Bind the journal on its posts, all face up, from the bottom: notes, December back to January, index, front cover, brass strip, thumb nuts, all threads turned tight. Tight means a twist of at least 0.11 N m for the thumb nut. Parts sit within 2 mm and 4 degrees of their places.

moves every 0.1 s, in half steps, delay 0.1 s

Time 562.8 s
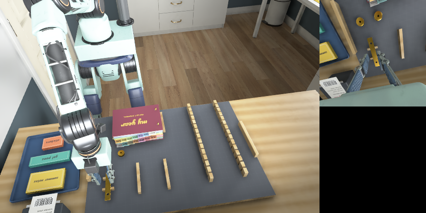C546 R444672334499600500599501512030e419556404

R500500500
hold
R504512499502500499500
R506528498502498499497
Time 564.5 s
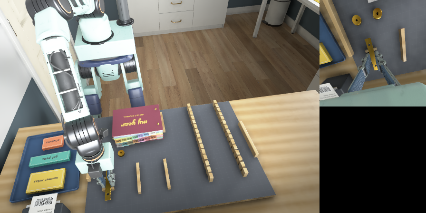C546 R445677334500600501599500513017e420560403

R520420528
R528408544e498422538
R544422567
R558450586
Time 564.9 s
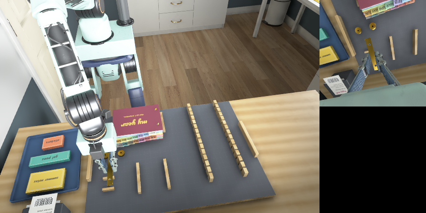C546 R450661341500600500599500513017e420547409

R568478597
R570494603
R569502601
R569502601
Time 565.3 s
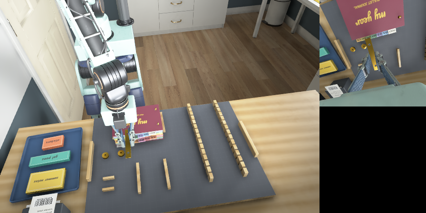C546 R464656362500600500599500513017e426533419

R570500603
R570500603
R569500601
R563504593
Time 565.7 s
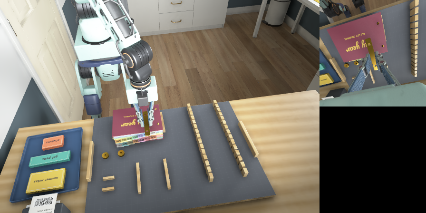C546 R479657384499600500599501513017e434525427

R544516567e524496513
R525528536
R509522513
R502508503500500497500
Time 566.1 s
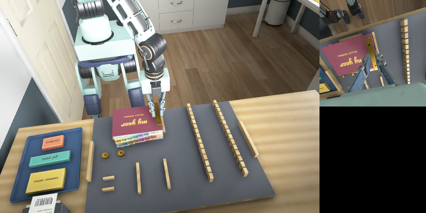C546 R487660396499600501599501513017e441524431

hold
hold
hold
hold
R497502500
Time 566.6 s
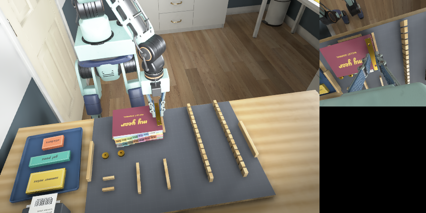C546 R488661397500600501599500513017e441524431

R497506500501500502500
R494510499
R496510501500502503500
R498510501
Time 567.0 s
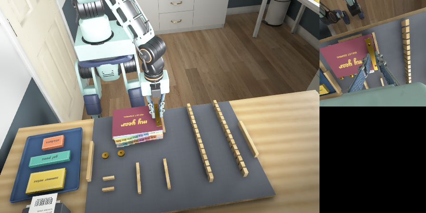C546 R487662396500600501599500513017e441525430

R500510500
hold
R500502500
hold
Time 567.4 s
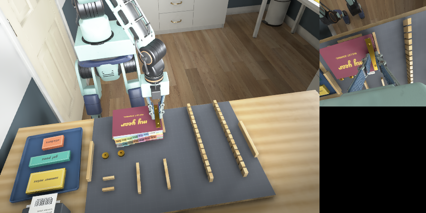C546 R487664396499600501599501512017e443526429

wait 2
R501498502502498499500
hold
R500500500
hold
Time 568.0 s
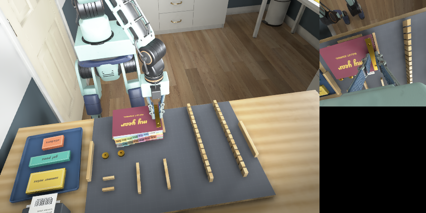C546 R487664397499600502599501513017e442526429

hold
R500500500500500500510
R500500500500500500507
hold
hold
